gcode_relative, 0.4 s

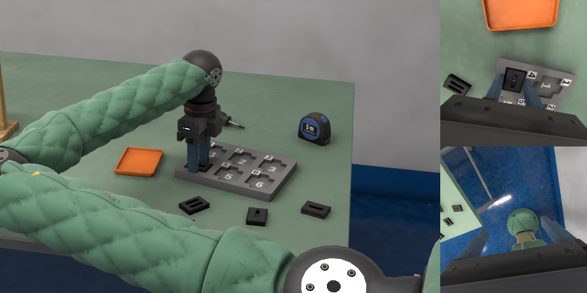R 542 39 300, 0 0 -100, 0 -100 0, 110. L 633 631 26, 0 0 -100, 99 -10 0, 40. Camera -640 161 784, 84 28 -47, 33 -94 2

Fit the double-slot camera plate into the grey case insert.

T2 G91 G1 X-1.7 Y-0.7 Z11.2 A-0.2 B-0.4 C0.5 S39.8
